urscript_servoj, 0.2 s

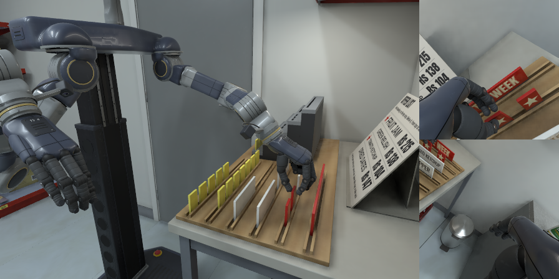R joints 105 45 -52 121 65 -101 -10, 320 -423 175, 0 0 -100, 100 0 0, 96, tips 15 -12 123, 21 106 124, 4 106 125, -13 107 122, -28 104 102. L joints -1 69 -76 56 29 -67 62, 649 -47 71, 8 0 -100, -100 1 -8, 11, tips 15 -33 124, 24 -59 125, 6 -60 125, -10 -40 66, -21 -39 59. Torso joints 616. Base. Camera 729 -638 378, -46 84 -29, 88 47 -3
servoj([1.8311, 0.7833, -0.9127, 2.1181, 1.1346, -1.7683, -0.1806]) # right
rq_move(0) # right
set_thumb([0.015, -0.012, 0.123]) # right
set_index([0.021, 0.106, 0.124]) # right
set_middle([0.004, 0.106, 0.125]) # right
set_ring([-0.013, 0.107, 0.122]) # right
set_little([-0.028, 0.104, 0.102]) # right
servoj([-0.0165, 1.2037, -1.3211, 0.9812, 0.5042, -1.1660, 1.0772]) # left
rq_move(226) # left
set_thumb([0.015, -0.033, 0.124]) # left
set_index([0.024, -0.059, 0.125]) # left
set_middle([0.006, -0.060, 0.125]) # left
set_ring([-0.010, -0.040, 0.066]) # left
set_little([-0.021, -0.039, 0.059]) # left
set_torso([0.616])
set_base([0.000, 0.000, 0.0000])

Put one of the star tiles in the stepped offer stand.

servoj([-0.0206, 1.1978, -1.3229, 0.9744, 0.4987, -1.1576, 1.0803]) # left
rq_move(247) # left
set_thumb([0.015, -0.038, 0.124]) # left
set_index([0.024, -0.054, 0.125]) # left
set_middle([0.006, -0.055, 0.125]) # left
set_base([0.000, 0.000, -0.0002])
